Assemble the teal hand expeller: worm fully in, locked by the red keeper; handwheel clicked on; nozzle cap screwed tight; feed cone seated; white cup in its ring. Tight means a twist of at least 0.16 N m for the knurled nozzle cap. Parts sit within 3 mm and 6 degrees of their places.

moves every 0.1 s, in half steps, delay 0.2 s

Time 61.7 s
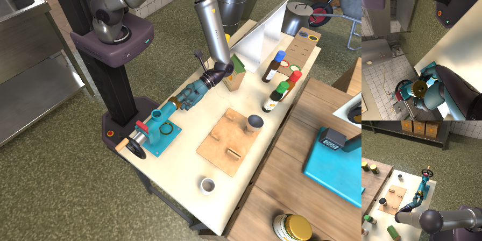C558 R499631351444476420448584511044t515517625i524576625m507576625r490540566l478539560e508549422

R501498497442500426500t503532491i498485497m499487496r500500497l501500497
R503498497424500401500t504532491i498483497m500486497r500500497l501500497
R503498497418500393500m500486496r500500497
R501496497417500391500r500500497l500500498
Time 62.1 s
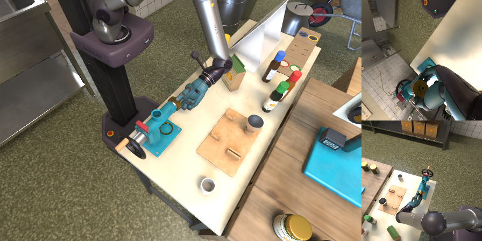C558 R499630351434477428486597481042t515519624i524576625m506575625r490540562l479539556e506545428

R501496497417498389500t504530492i498485497m500488497r500500497l500500498
R499496498417498389500t503528492i498486497m500489497l500501498
R499496498417498389500t503526494i499488498m500490498r500501497l500501498
R500494500417500389500t504524494i499489498m500491498l500501498
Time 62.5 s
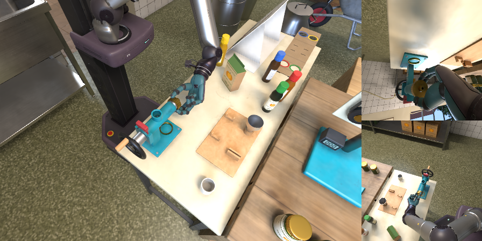C558 R499630351424488436537573443042t514518625i523575625m506574625r490540559l479539554e505545447

R498494501415500390500t505523495i499490498m500492498
R498494501415500390500t506522495r499501499l500501499
R496494501415500390500t506521495
R496496501414500388500r500502499l500501499
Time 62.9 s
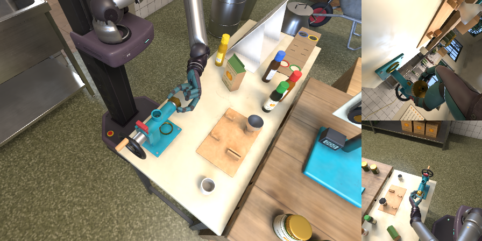C558 R499630351423508437563504423042t514518624i524575625m506575625r490541557l478541552e506567472

R496496501414500388500t505524494i499489498
R496498501413500391500t504527493i498487498m499489497
R496500501420500398500t505529492i498486497
R496502501444500430500e487604494
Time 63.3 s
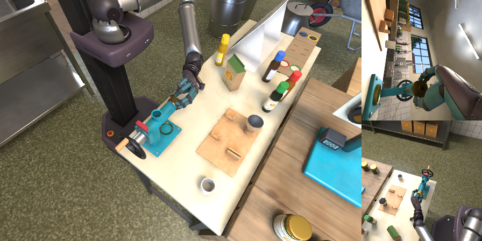C558 R499630351434523429541432440042t515518624i524575625m506574625r490543556l478542551e503598484

Ri499487497
R500500500491502489500t504528493i499488498
hold
Rt504526494m501492498
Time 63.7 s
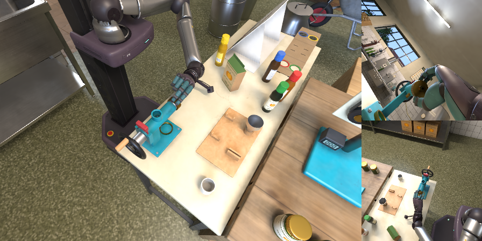C558 R498630351441523422517410460042t515518624i523575625m505574625r490543556l478542551e501611483

Rt504524495i499490498m501493498
Rt502512498i500495499m500496499
R499502498503502501500t500500499i500501500m499500500
Rt500498500i500503500m499502500
Rt500497500i500505500m500504500
R499502498518502523500t501494500i500507500m501508500r500499502l500499502
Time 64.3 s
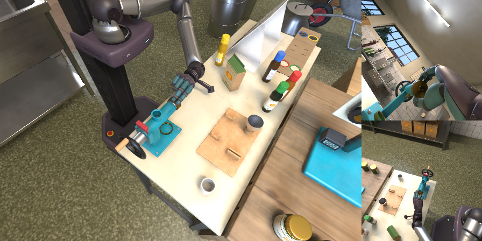C558 R499630351441524423517410459046t515515624i523576625m505575625r490543556l478542551e502610483

R499500498541502555500i500504500m501507500r500499504l500499503
R499500496563500582500t500498500i500502500m501503500r500497505l501497504
R499502496574500598500r500499506l501499505
R499504496578500602500
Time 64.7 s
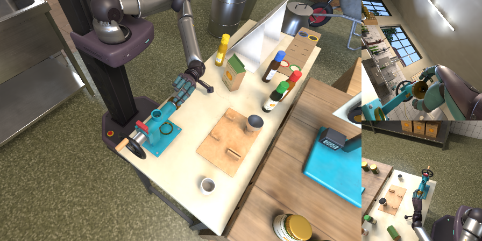C558 R499630351436523427532421448057t515510624i523582625m506582625r490542559l478540553e503602484

R499504498580500603500t500501500r499501503l500500503
R499504498580500603500r500500502
R499504498580498603500r500500502l500500502
R499504498580498603500
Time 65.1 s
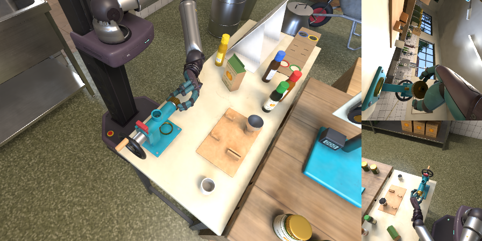C558 R499630351423510437563491423056t515511624i523582625m506582625r490541565l478539558e506574476

R497502499580498603500r500500501
R497502499580500603500
R496502501580500603500
R496502501580500603500
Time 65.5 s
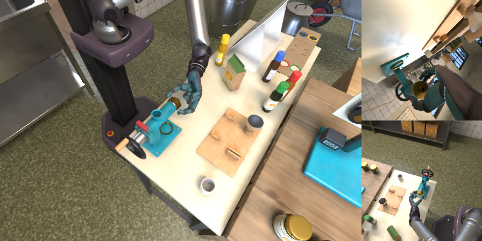C558 R499631351423492437546562436056t515511624i523582625m506582625r490541566l478539560e505549454

R494500502580500603500t500501500i500499500m500499500
R494500502581500605500t500507500i500493500m500493500
R493502503581502605500t500509500i500496500m500496500r500500499l500500499
R494502502566502583500t500505500i500495500m500496500r500499500l501500500
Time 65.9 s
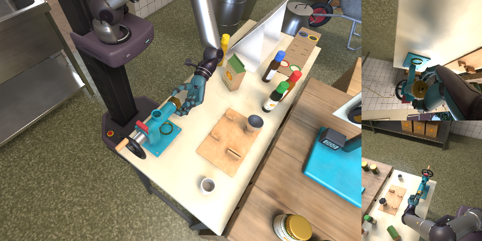C558 R499630351433478429495597475052t515513624i523580625m506580625r490541566l478539560e505543433

R494500500539502549500t500499500i501500500m500500501
R496500500t500511498i500495499m500494499r500500499l500500499
Rt501524495i499489498m500489497r500500497l500500497
R499500498483500479500t502531491i498485497m500485495
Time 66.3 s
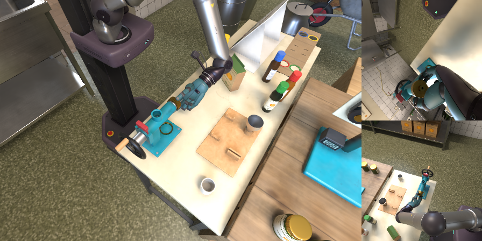C558 R499631351441476423460592503046t516516624i524577625m506577626r490540566l479539559e507547424

R501500497455500443500t501530492r500500497l501500497
R503498497431500409500t501531491i498485497m500485496r500500497
R503496497418500393500r500500497l501501498
R503496497414498388500t502531491r500500497l500500498
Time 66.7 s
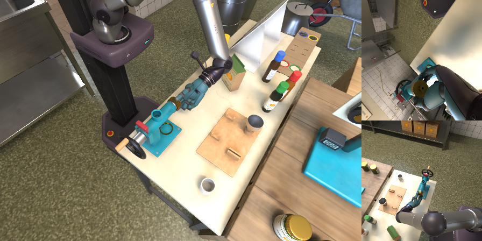C558 R499630351435477428484597484042t515518624i524575625m506575625r490540562l479539555e506544429

R501496497414498388500
R501496497414498388500t503529492i498486497m499486496r500501497l500500498
R499494498413500386500t503528493i498488498m499487497
R499494498413500386500t503526493i499489498m500488497l500501498
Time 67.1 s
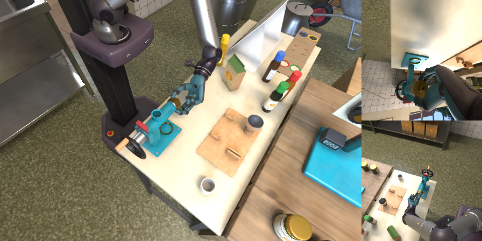C558 R499630351424488436536575444042t514518624i524574625m506575625r491540559l479540553e505546450

R498492501413500386500t503525494i499490498m500489497r499501499
R498492501413498386500t503523494l500501499
R496494501411500387500t504523495i498491498m500489497r499501499
R496494501411500387500t504522495m500490497r500502499l500501500
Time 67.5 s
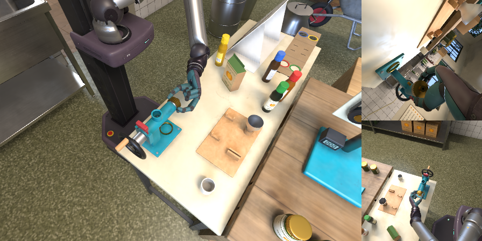C558 R499630351424511436563494423042t514518624i524574625m506575625r490541557l478541551e506571475

R494496502411500387500t503524495
R494496502411500387500t503525494i499490498m500489497
R494498502413502386500t503527493i499489498m500489497
R494500502431502409500t504528493m500489497e496594478
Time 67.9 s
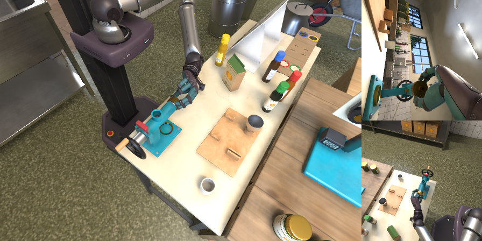C558 R499630351434523428541430441042t515517624i524574625m506575625r490543556l478542551e503602484

R496502501459502445500
Rt505527493
R498500501
hold
